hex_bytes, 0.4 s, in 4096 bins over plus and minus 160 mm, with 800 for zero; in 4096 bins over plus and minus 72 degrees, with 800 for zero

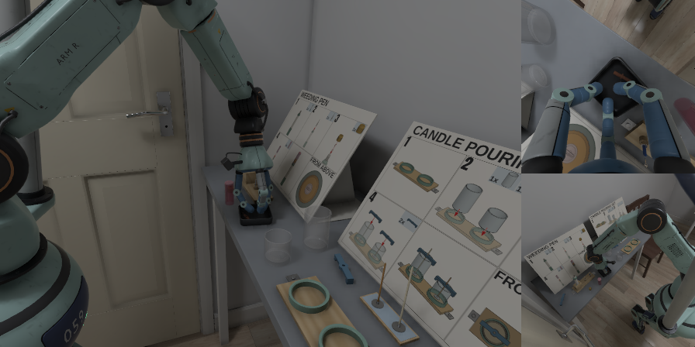R -2 375 707, 11 94 -31, -33 33 88, 20, tips 0 -18 147, 15 9 146, -15 9 147. Base. Camera 1230, 1 38 93, 100 -1 0

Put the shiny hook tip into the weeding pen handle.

7BF83B42E6EE7F6804DC1800800800800800800800800800800800800
